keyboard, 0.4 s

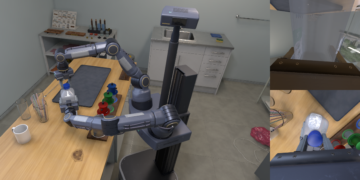R -414 739 1071, 1 100 0, 78 -1 63, 42. L -414 843 1074, -34 0 94, -94 0 -34, 89. Base. Camera 992, 3 57 82, 100 -6 0

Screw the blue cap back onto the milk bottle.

R> x7 L> x3
